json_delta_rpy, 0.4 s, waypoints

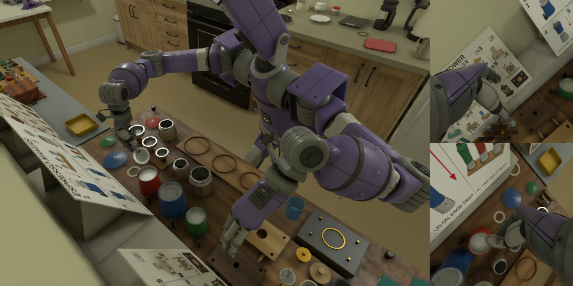R 523 -169 165, -24 58 -78, 27 -73 -63, 0, tips 15 41 124, 23 52 126, 6 53 125, -10 44 55. L 458 341 304, 0 0 -100, -100 0 0, 96, tips 15 12 123, 21 -106 124, 4 -106 125, -13 -107 122. Base. Camera 677 525 832, -42 -58 -70, -81 59 0

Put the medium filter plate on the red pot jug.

{"right": {"position": {"x": 7.5, "y": 44.1, "z": 0.0}, "rotation": {"roll": 6.0, "pitch": 1.2, "yaw": 1.0}, "thumb": {"thumb_x": 1.2, "thumb_y": 10.4, "thumb_z": -4.1}, "index": {"index_x": -0.6, "index_y": -5.2, "index_z": -2.2}, "middle": {"middle_x": 0.5, "middle_y": -4.7, "middle_z": -1.7}, "ring": {"ring_x": 0.0, "ring_y": 0.1, "ring_z": 0.0}}, "left": {"position": {"x": -0.1, "y": 0.8, "z": 0.5}, "rotation": {"roll": -0.3, "pitch": -0.2, "yaw": 0.0}}, "base": {"forward": 0.4, "left": 0.0, "turn_left": 0.0}}
